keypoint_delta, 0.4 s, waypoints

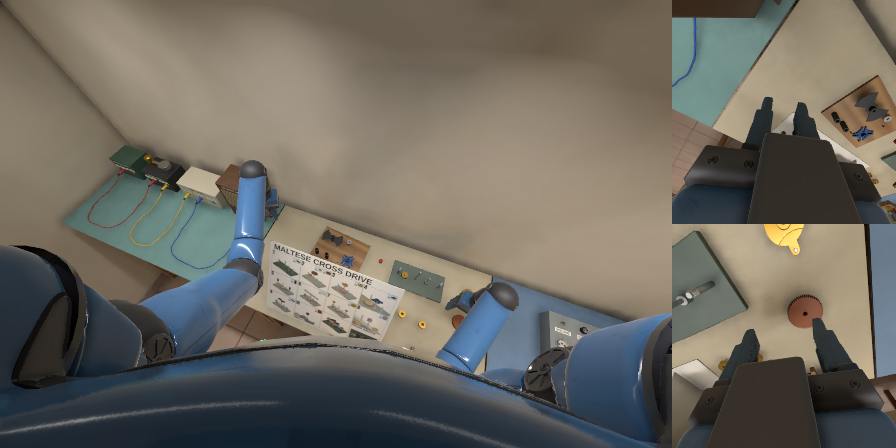R 420 869 167, -4 100 1, 81 4 -58, 69. L -244 770 493, 0 100 -4, 99 1 13, 29. Base. Camera 941, 0 86 51, 100 0 0

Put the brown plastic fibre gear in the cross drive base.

R518534480499504479520497517 L500500500
